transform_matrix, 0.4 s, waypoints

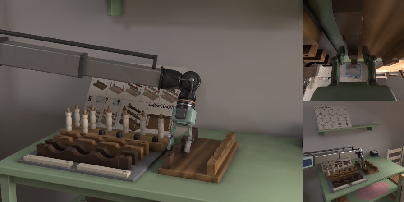R 946 219 848, -1 -47 -88, 100 -1 0, 46. Camera 1332 -1122 1336, -33 92 -23, 94 34 1
matrix: 0.013 1.000 -0.006 0.946 0.882 -0.014 -0.471 0.219 -0.471 0.001 -0.882 0.848; gripper: 0.046

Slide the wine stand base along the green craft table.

matrix: 0.015 1.000 -0.002 0.945 0.884 -0.014 -0.467 0.218 -0.467 0.005 -0.884 0.843
